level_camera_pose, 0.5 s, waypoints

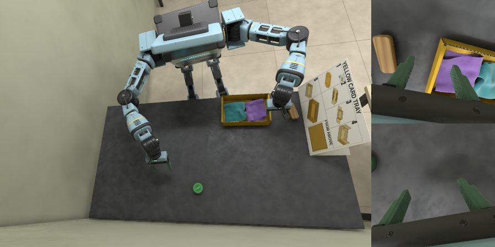R -380 1139 187, 4 89 -45, -100 2 -5, 84. L 257 1121 468, 0 100 0, -100 0 3, 64. Base. Camera 2036, -20 91 36, 98 21 0
R405785297504589455400502495084 L564780367500600500400500503064 B500500500

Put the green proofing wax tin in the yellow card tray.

R405785297504589455400501495084 B549523612
